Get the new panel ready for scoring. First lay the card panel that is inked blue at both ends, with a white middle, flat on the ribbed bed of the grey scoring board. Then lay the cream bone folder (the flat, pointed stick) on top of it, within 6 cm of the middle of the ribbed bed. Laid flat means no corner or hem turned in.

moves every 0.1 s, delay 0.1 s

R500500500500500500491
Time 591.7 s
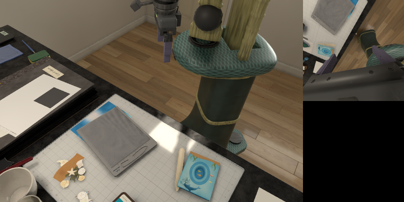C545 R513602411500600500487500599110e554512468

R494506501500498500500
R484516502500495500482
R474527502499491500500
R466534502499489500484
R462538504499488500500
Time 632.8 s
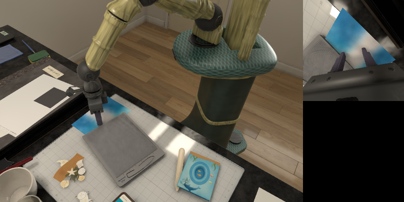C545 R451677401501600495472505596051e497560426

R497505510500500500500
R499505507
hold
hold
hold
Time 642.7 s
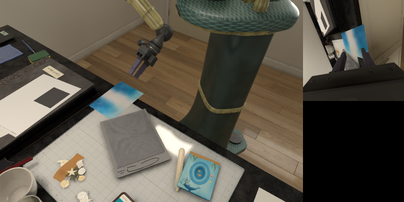C545 R482661450441560447537579549046e472572516

R507530513486513507500
R503532507487511507500
R499526499491508505500
R498515497496504503500e508522495
R499505499499502501500e499507491
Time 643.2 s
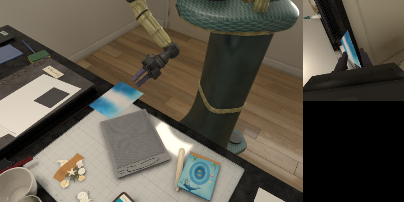C545 R483676453426543448535590525038e482597521

R500501500e498501494
R500500500500500500500
R500500500
hold
R497500496
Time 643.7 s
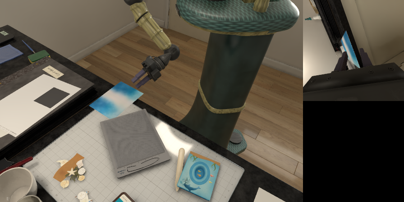C545 R483676452425542448535591524038e482599519

R488502484
R483503478500499500494
R488503484
R495501493500500500477
R499498498
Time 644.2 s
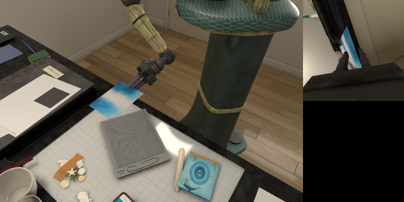C545 R477678445426542448534591524022e480599514

R500497499500500500486
R500498500
R500498500
hold
hold
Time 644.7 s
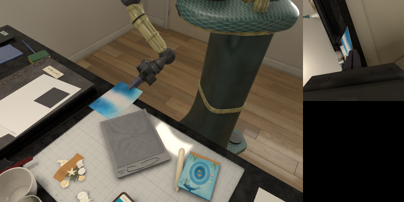C545 R477677445426542448534591524002e479598514

hold
R503488504500500500504
R505474507
R504462505
R500455500
R494452493
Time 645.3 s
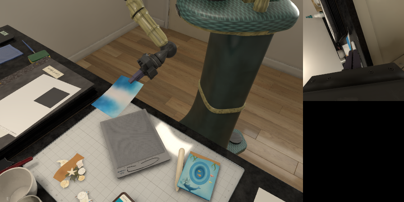C545 R479666447426542448535591524002e477592517

R490453487e486463493
R488457480500498500500
R487463474500495500500
R492475469500489500500
R498488467500484501500
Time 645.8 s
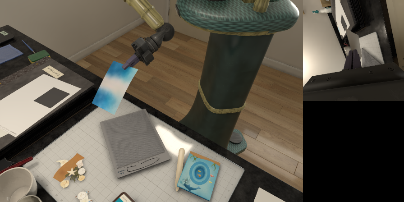C545 R474642438428543445534590526002e470571513

R501496468500483500500
R503500469500482500500
R504501470500482500500
R504501470499482500500
R504500470499482500500
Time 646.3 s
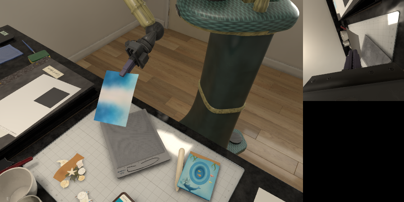C545 R475639420449542425524591535002e467559503

R504500471500482500500
R504501471500482500500
R505501471500482500500
R505500472500482500500
R505501473500482500500
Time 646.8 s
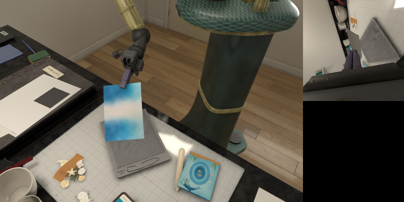C545 R477640404477542412510591540002e465553494

R504506474501482500500
R503513478501484500500
R500528490503489500500
R498543503504494500500
R496549510505497500500
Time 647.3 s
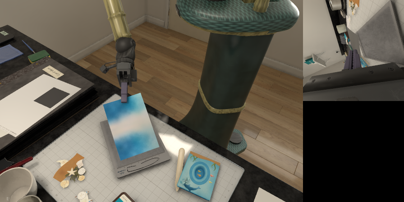C545 R479647392504544410497590544002e465558490

R496548512506499500500
R497538509506500500500
R498527506504501500500
R499514504
R500504502501500501500
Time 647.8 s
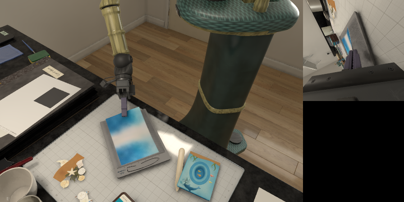C545 R477670397506552415497585552002e466573488

hold
hold
R500500500500500500510
R500500500500500500507
hold
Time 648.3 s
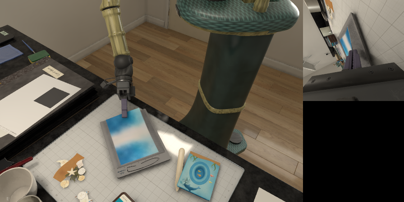C545 R477671397506553415496585553003e466574487

hold
R500499501500500500507
R499498503
R498497507
R495497515
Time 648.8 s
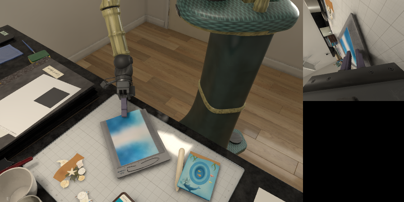C545 R476671398506553415496585553014e466573488

R492498521
R495499514
R498499505
R500500500
hold
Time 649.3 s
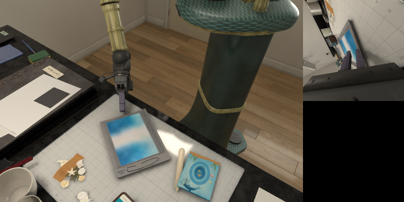C545 R474670404505553415496585553014e466571493

R500499500501500500503
R499493502505500500500
R499487504509500500500
R503485503513499501500
R509486500516498502500
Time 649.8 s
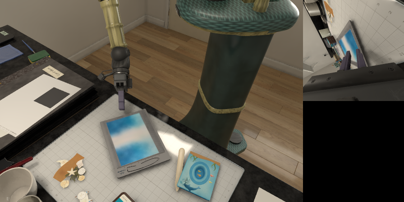C545 R473667405505559419496581559017e465565491

R517493494517496502500
R523499488517495503495
R525502486517494504500
R526503486517494504495
R527503487517495504500
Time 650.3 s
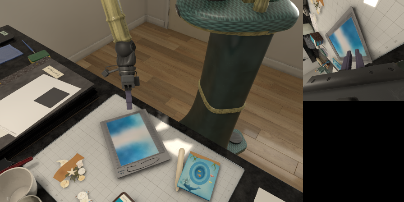C545 R483664402507581442486559580012e468543459

R527503487517495503500
R527503486516494503500
R527503486516494504500
R527502486517494504500
R527502486517494504491
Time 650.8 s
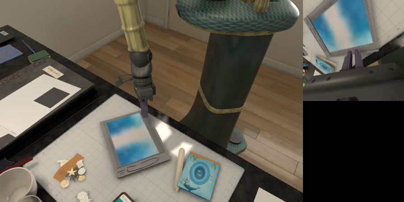C545 R498666395505595470474530592009e490533421

R527504487517494503500
R524507488515495503500
R516515491511496503500
R508522495506498501500
R502520498502499500500
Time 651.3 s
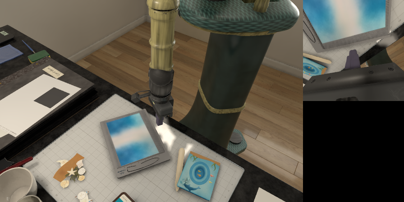C545 R511670388500600498463502593000e516534399

R499513500
R497506500
R495502499
R489500501
R482500504
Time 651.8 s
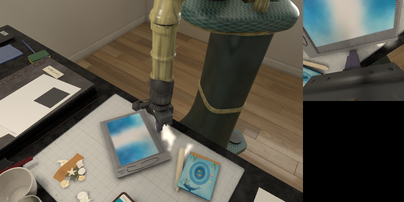C545 R511676387500600500462500593000e516541398

R479499506
R479499507
R479500506
R482500506
R491498504
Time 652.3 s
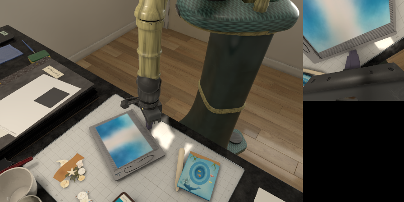C545 R500676390500600500462500593000e507541403

R500494503
R505487502
R505482501
R503487501
hold
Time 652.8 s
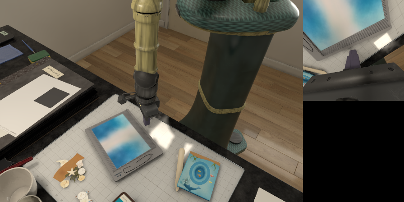C545 R499671391500600500462500593000e506536405

hold
R500500500
R501499499500499500510
R507499493500494500507
R515498486500487500507
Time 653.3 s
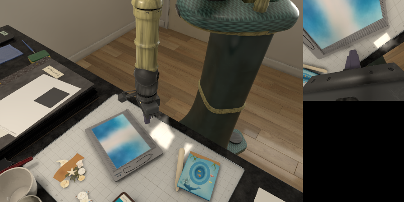C545 R499670391500600500462500592003e506535405

R522497480500481500500
R526496476500477500509
R528496475500475500500
R528496474500474500507
R528496474500474500500e517499491
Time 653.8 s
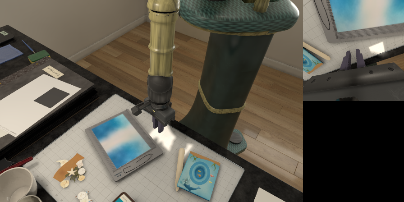C545 R511669380500600500431500572016e516534399

R527496474500475500506e515501492
R527497475500475500500e515503492
R527498475500476500503e513504493
R522504480500481500500e509508494
R514510487500488500500e506514494
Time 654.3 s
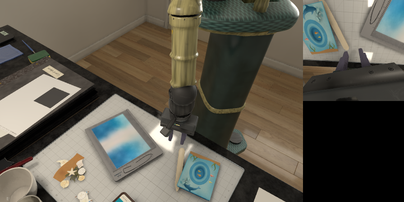C545 R527667366500600500405500531032e525535394

R507510494500494500500e504511496
R502505499e500505499
R500501500e500500500
R499500500
hold
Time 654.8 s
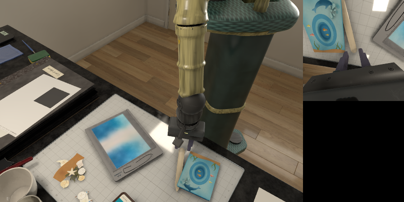C545 R531670363500600500402500520032e527540393

hold
R498505502
R496511503
R497514502
R499513500
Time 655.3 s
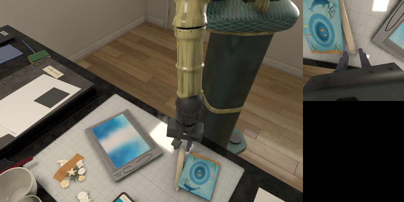C545 R530673363500600500402500520032e526542392

R501510500
R500506500
R500503500
hold
hold
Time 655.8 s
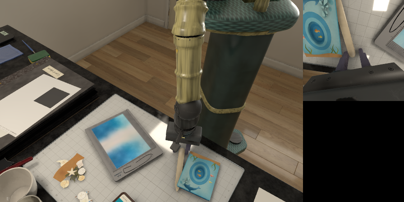C545 R530677363500600500402500520032e526546392

R500502500500501500483
hold
hold
hold
hold
hold
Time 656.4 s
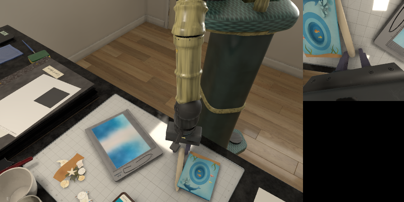C545 R530677363500600500402500521027e526546392

hold
hold
hold
R500502501500500500490
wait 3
R499499501502500508500
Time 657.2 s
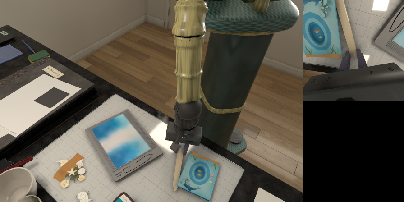C545 R530677363500600500402500521020e527546392

R498496502504500516500
R497494501505499519500
R495493501504499519500
R486492504503500517500
R479492507503500513500
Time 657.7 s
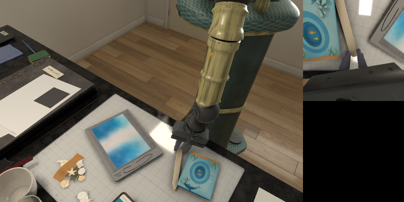C545 R527675364471596506406471519020e556546385

R472489510501500505500
R467487513499499496500
R462489518498498491500
R461495522498497490500
R463498523499496491500
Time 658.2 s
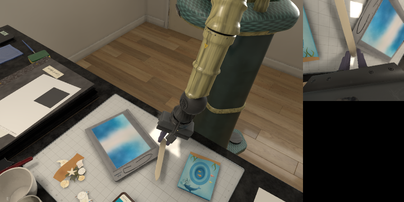C545 R512670370470595506407469518020e546540387

R463499524499496491500
R462499526499496491500
R462499526498496491500
R462499525498496491500
R463500524498496491500
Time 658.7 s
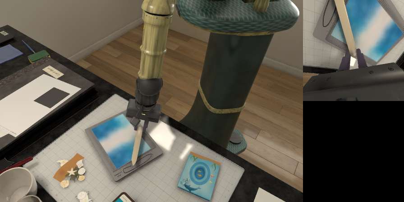C545 R488669384488599502401488510020e502537407

R466507522499497492500
R471513519499497493500
R484514511
R496511504
hold
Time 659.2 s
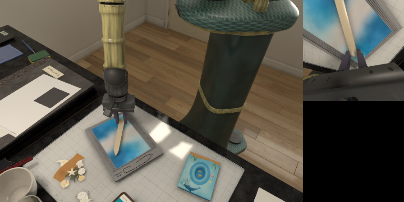C545 R474674393500600500400500505020e483545425

R501501499
hold
hold
R500500500500500500510
R500500500500500500509
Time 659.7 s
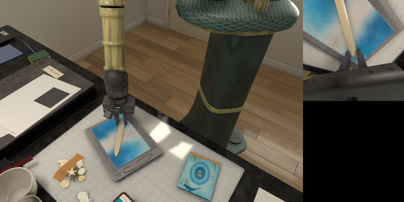C545 R474675393500600500400500505020e484546425

hold
hold
R501497500500500500507
R501488500
R500477501500500500504
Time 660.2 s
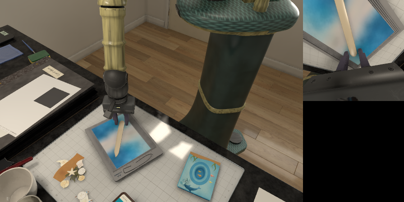C545 R474675393500600500400500505036e483545425

R500465504e498469514
R501457507e499462518
R500460508e501465516
R501470507
R501484503
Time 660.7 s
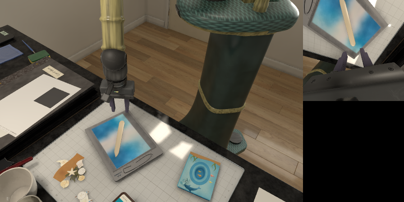C545 R474656396499600500400499505040e484529431

R500495501
hold
hold
hold
hold
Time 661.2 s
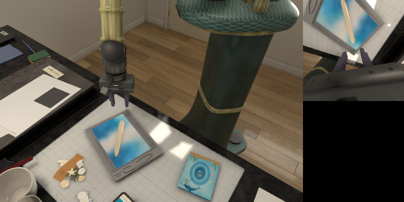C545 R474652397500600500400500505040e484525433

hold
hold
hold
hold
hold
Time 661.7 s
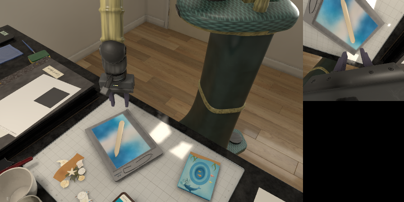C545 R474652397500600500400500505040e484525433

done
